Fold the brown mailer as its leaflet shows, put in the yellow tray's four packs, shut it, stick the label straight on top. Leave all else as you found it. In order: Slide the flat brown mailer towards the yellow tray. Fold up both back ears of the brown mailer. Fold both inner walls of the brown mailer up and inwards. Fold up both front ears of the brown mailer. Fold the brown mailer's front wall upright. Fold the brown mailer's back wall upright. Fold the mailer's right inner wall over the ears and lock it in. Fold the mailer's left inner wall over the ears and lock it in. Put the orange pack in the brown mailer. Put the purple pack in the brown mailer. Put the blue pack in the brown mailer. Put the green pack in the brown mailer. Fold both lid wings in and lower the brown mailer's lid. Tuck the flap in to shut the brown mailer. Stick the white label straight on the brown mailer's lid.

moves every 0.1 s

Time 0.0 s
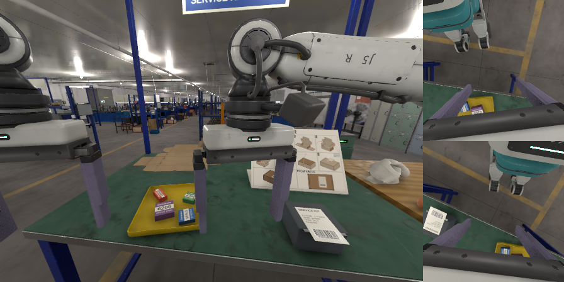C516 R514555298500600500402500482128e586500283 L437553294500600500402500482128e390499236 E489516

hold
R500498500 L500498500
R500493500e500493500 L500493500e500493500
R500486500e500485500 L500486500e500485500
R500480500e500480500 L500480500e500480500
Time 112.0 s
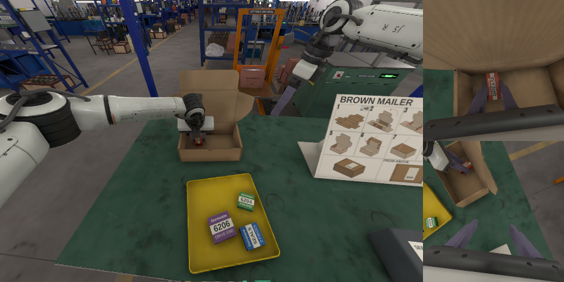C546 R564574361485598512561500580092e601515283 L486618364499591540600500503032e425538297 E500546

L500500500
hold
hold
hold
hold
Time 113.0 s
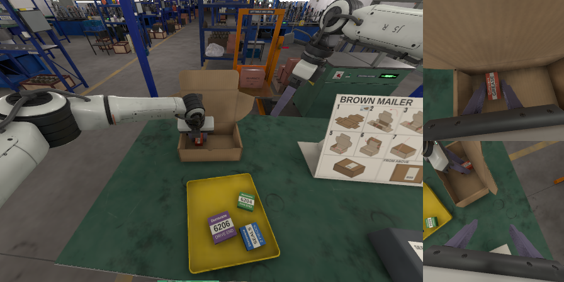C546 R564574361485598512561500580092e601515283 L486618364499591540600500503044e425538297 E500546

hold
hold
L500495500e501493501
L500488500
L501476500
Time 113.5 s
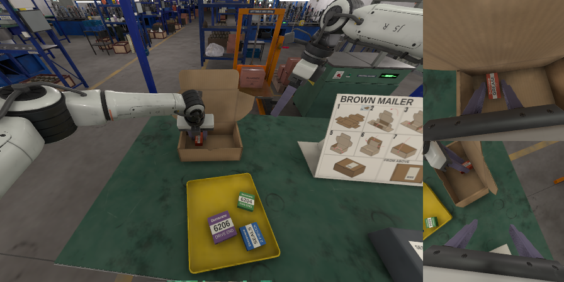C546 R564574361485598512561500580092e601514283 L486614364499591541600500503044e425535297 E500546

L500465500
L500460498
L500460494499500500540
L503463484499498500500
L507469473498496500500
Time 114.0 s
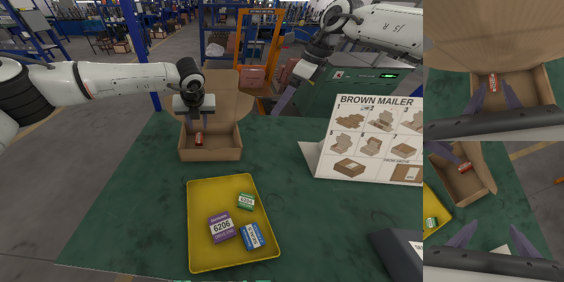C546 R564574361485598512561500580092e601514283 L487593358499592540600500505053e422525296 E500546

L510482462497495500500
L512494455497496500500
L512501452498496500500
L512502451498495500500
L512503451497495500500e506492500
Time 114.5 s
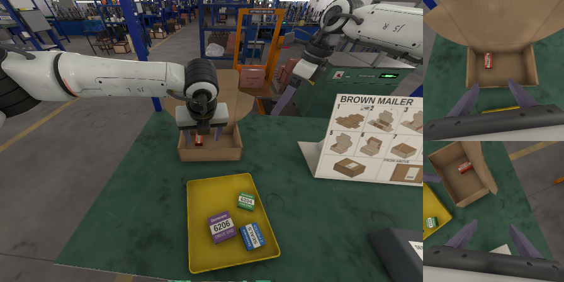C546 R564574361485598512561500580092e601514283 L493590333496593536599500513084e422520295 E500546

L512503451496496500500
L512503451497496500500
L512502451497495499500
L512502451497495499500
L512502450497496500500
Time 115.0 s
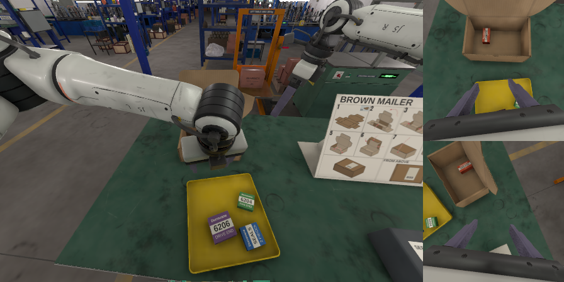C546 R564574361485598512561500580092e601515283 L500592305494595532598499522084e429517296 E500546

L513503451497496500500
L512505452497495500500
L511511453497495500500
L511518455497496500500
L510527460497496500500e530511501
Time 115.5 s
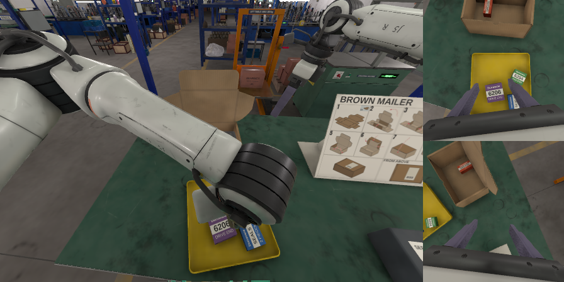C546 R564574361485598512561500580092e601515283 L506598279491596527595500530084e445519297 E500546

L508531467497496499500e526514500
L504520481
L501506494
hold
L500500500499500500500
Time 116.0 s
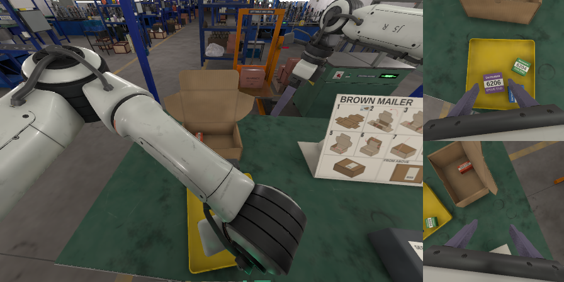C546 R564574361485598512561499580092e601515283 L508605272491597525595500533084e453523297 E500546

hold
L500502501
L500511502
L499521502
L499524501
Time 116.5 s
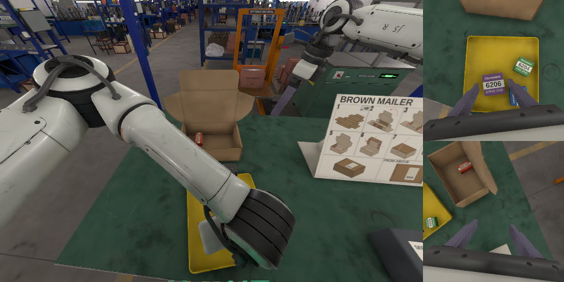C546 R564574361485598512561500580092e601515283 L507612273491597524594501533084e453525297 E500546

L499522501500499500497
L500517500
L500511500
L500505500
hold
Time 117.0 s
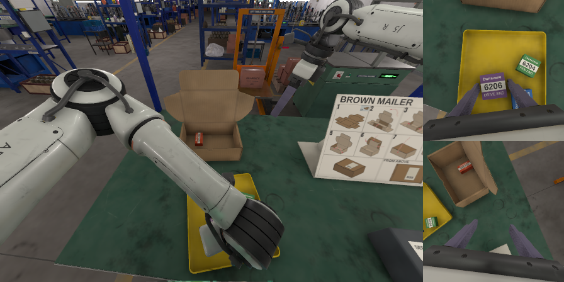C546 R564574361485598512561500580092e601514283 L507618273491597524594501534081e454530297 E500546

L500500500500500500497
hold
L500500500500500500497
hold
L500500500500500500497
